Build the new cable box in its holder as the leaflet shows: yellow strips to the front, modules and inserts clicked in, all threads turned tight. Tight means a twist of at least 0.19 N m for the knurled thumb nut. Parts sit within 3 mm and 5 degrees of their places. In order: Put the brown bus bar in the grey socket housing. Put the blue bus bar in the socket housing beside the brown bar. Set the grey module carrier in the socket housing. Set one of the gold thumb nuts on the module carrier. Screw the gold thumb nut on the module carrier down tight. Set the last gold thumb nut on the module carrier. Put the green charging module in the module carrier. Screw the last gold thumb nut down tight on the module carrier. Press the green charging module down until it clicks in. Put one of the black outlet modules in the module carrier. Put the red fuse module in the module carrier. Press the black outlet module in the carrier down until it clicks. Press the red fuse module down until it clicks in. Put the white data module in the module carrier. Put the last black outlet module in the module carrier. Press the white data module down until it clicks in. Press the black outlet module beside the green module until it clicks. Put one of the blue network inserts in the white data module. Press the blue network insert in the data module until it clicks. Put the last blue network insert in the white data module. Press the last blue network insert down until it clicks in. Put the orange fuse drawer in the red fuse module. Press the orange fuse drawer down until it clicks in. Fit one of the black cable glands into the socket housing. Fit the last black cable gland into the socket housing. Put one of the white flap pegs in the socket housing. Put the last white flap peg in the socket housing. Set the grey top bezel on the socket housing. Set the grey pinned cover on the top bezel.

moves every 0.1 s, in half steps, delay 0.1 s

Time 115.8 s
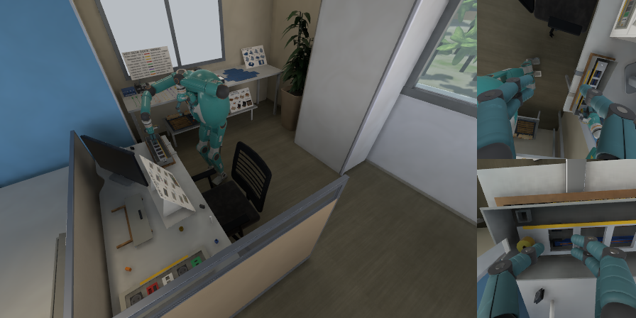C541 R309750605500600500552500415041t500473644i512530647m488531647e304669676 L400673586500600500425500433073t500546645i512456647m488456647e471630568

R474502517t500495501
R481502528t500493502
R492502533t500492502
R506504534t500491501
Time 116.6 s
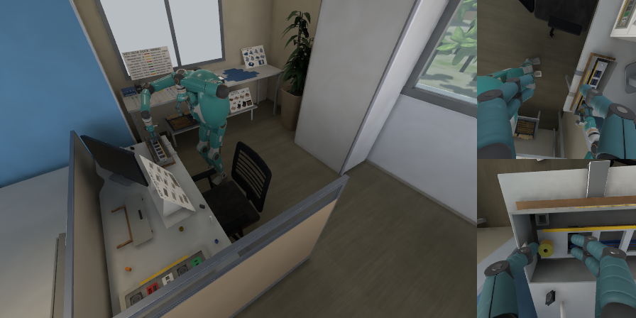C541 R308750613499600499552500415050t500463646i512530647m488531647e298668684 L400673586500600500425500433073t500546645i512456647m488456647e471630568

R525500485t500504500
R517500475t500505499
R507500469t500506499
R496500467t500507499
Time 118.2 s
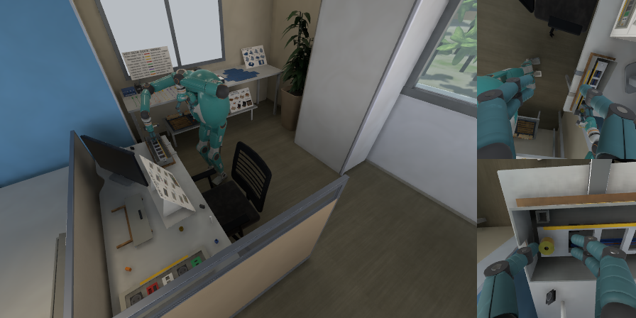C541 R306750613499600499552500415050t500464646i512530647m488531647e298668684 L400673586500600500425500433073t500546645i512456647m488456647e471630568

Rt500504500
hold
Rt500504500
Rt500504499
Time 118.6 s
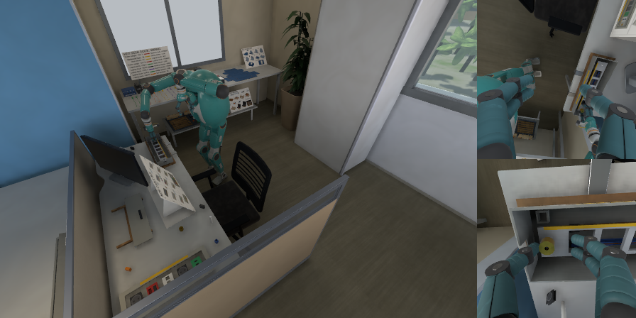C541 R306750613499600500552500415048t500466646i512530647m488531647e298668684 L400673586500600500425500433073t500546645i512456647m488456647e471630568

hold
Rt500504499
hold
R503500499t500504500
R513500501t500505500
R526500499e503492495
R532500493t500505499
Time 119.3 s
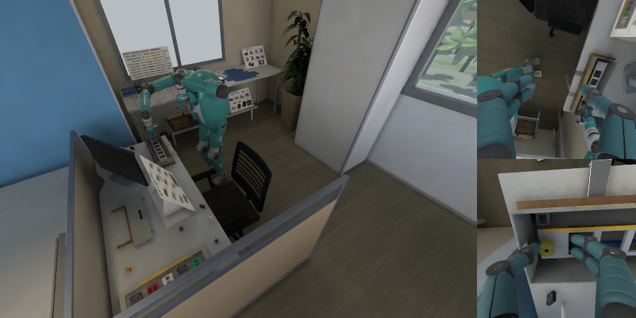C541 R307750614499600500552500415047t500466646i512530647m488531647e298668684 L400673586500600500425500433073t500546645i512456647m488456647e471630568

R531498483t500506499
R521500473
R509498466t500507499
R494500466
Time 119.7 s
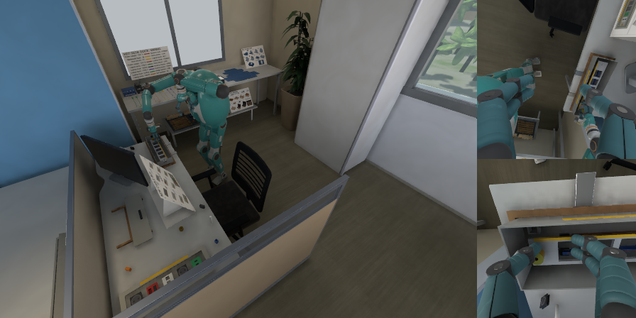C541 R312750610500600500552500415045t500468646i512530647m488531647e301668680 L400673586500600500425500433073t500546645i512456647m488456647e471630568

R481500473
R472502484t500500499
R472500493t500498500
R471500506t500496500
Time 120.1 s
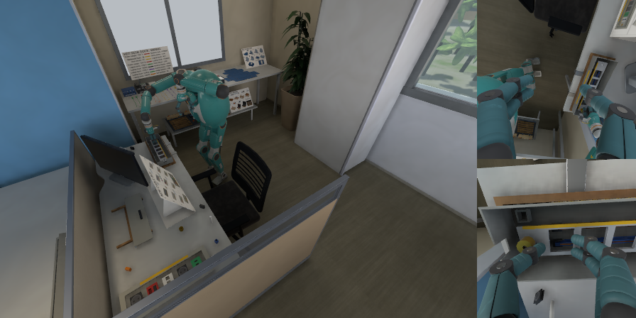C541 R308750605500600500552500415039t500475644i512530647m488531647e304669676 L400673586500600500425500433073t500546645i512456647m488456647e471630568

R475502515t500495501
R482502526t500493501
R492504533t500491502
R506504534t500491502
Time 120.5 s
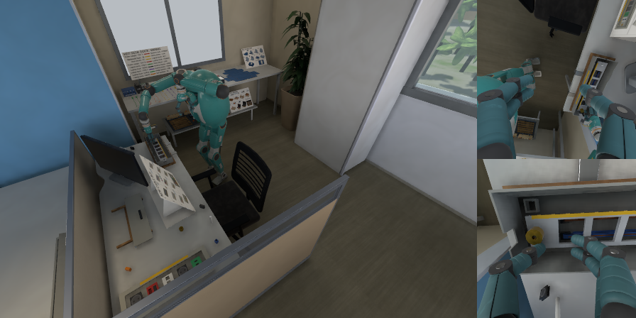C541 R304750608499600499552500415040t500473644i512530647m488531647e302668679 L400673586500600500425500433073t500546645i512456647m488456647e471630568

R519502530t500492502
R530500520t500496501
R533500508t500499500
R529500494
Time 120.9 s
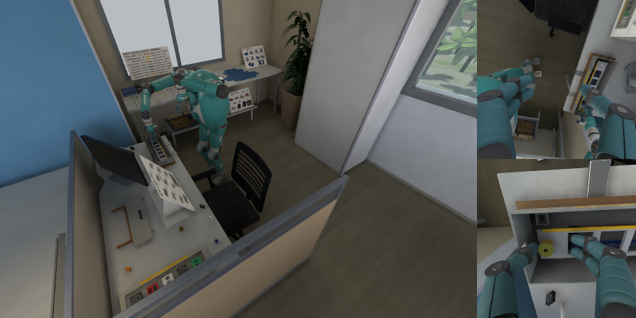C541 R308750613499600499552500415050t500463646i512530647m488531647e299668683 L400673586500600500425500433073t500546645i512456647m488456647e471630568

R526500483t500502499
R520498475t500504499
R508498470t500507499
R495498469t500508499
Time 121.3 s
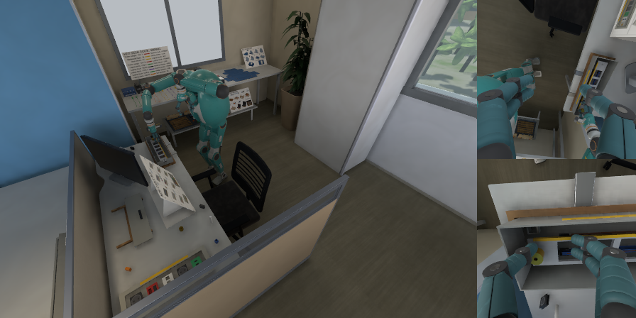C541 R313750610500600500552500415052t500462646i512530647m488531647e301668680 L400673586500600500425500433073t500546645i512456647m488456647e471630569

R481498470t500508499
R465498477t500506499
R463502492t500501500
R466502506
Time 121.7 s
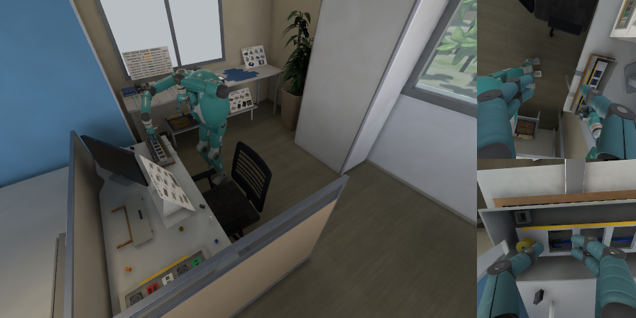C541 R309750605500600500552500415041t500472644i512530647m488531647e304669676 L400673586500600500425500433073t500546645i512456647m488456647e471629569

R474502517t500497501
R479502527t500495502
R489502533t500493502
R505504535t500491502
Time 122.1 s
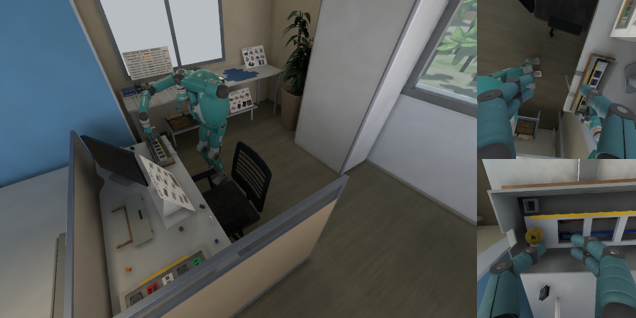C541 R304750608499600499552499415039t500475644i512530647m488531647e302669679 L400673586500600500425500433073t500546645i512456647m488456647e471630569

R520504533t500490502
R532502521
R533498508t500498500
R529498494t500501499
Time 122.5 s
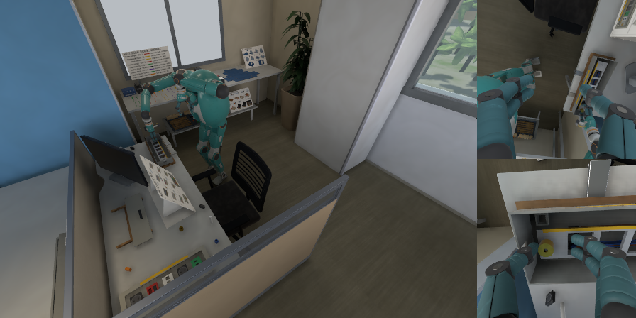C541 R308750613499600499552500415050t500463647i512530647m488531647e299668683 L400673586500600500425500433073t500546645i512456647m488456647e471630568

R525500485
R517500475t500505499
R507498469t500506499
R496498467t500508499
